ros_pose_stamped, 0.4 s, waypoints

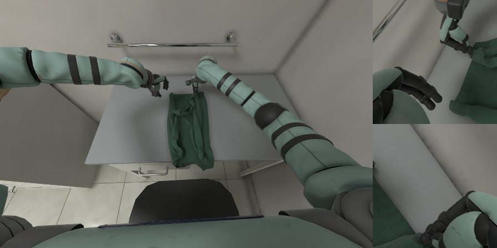R 641 -82 236, -11 -1 -99, 98 17 -11, 0, tips 11 43 102, 17 36 103, 2 42 107. L 562 81 314, 8 -5 -100, -86 50 -9, 36, tips 13 -15 104, 18 -64 105, 4 -64 105. Base. Head -3 52. Camera 139 -3 732, 50 -3 -86, -5 -100 1
right_pose: {position: {x: 0.6406, y: -0.0821, z: 0.2358}, orientation: {x: -0.642, y: -0.765, z: 0.042, w: 0.039}}
right_gripper: {position: 0.0000}
right_thumb: {thumb_x: 0.0110, thumb_y: 0.0428, thumb_z: 0.1016}
right_index: {index_x: 0.0174, index_y: 0.0365, index_z: 0.1034}
right_middle: {middle_x: 0.0019, middle_y: 0.0418, middle_z: 0.1075}
left_pose: {position: {x: 0.5625, y: 0.0806, z: 0.3136}, orientation: {x: -0.498, y: 0.866, z: -0.040, w: 0.021}}
left_gripper: {position: 0.0359}
left_thumb: {thumb_x: 0.0129, thumb_y: -0.0151, thumb_z: 0.1043}
left_index: {index_x: 0.0179, index_y: -0.0636, index_z: 0.1050}
left_middle: {middle_x: 0.0037, middle_y: -0.0636, middle_z: 0.1050}
base: {forward: 0.0000, left: 0.0000, turn_left: 0.000}
head: {pan: -0.052, tilt: 0.900}

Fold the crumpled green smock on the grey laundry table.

right_pose: {position: {x: 0.6439, y: -0.0818, z: 0.2210}, orientation: {x: -0.642, y: -0.764, z: 0.051, w: 0.045}}
right_thumb: {thumb_x: 0.0161, thumb_y: 0.0616, thumb_z: 0.0903}
right_index: {index_x: 0.0156, index_y: 0.0225, index_z: 0.0953}
right_middle: {middle_x: 0.0047, middle_y: 0.0284, middle_z: 0.0997}
left_pose: {position: {x: 0.5622, y: 0.0799, z: 0.3138}, orientation: {x: -0.499, y: 0.865, z: -0.038, w: 0.021}}
left_gripper: {position: 0.0358}
left_thumb: {thumb_x: 0.0128, thumb_y: -0.0152, thumb_z: 0.1043}
left_index: {index_x: 0.0180, index_y: -0.0636, index_z: 0.1050}
left_middle: {middle_x: 0.0037, middle_y: -0.0632, middle_z: 0.1050}
